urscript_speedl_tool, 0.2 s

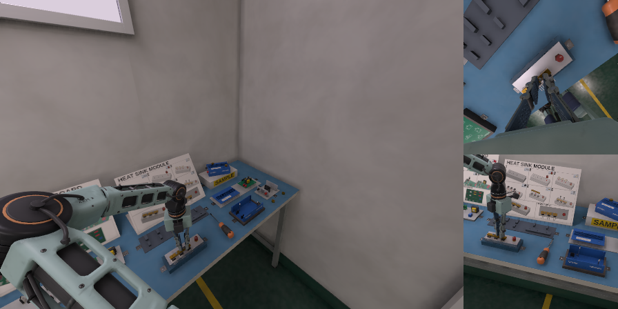R -204 648 489, 0 100 1, 96 0 27, 13. Base. Camera 1570, 0 42 91, 100 0 0

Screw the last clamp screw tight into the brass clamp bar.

speedl(in_tool([-0.003, 0.000, -0.004, 0.02, -0.01, -2.14]), a=5)
rq_move(231)
set_base([0.000, 0.000, 0.00])
